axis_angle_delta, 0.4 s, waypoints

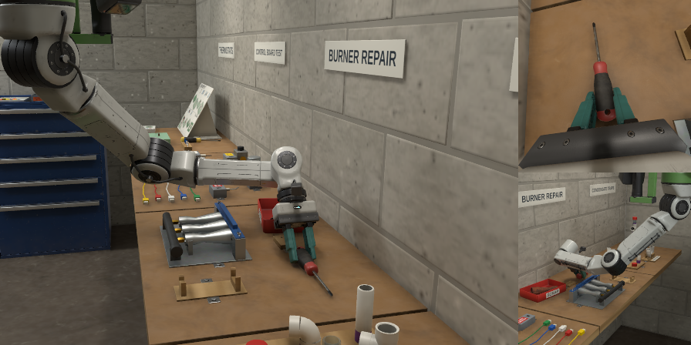R 854 -75 20, 1 -57 -82, -100 -1 0, 33. Base. Camera 476 -1125 481, 25 94 -23, 97 -25 1

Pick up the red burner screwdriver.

position: -0.1 0.3 4.6; rotation: 0.72 0.70 0.01 0.2; gripper: 0.0
base: 0.0 0.0 0.0
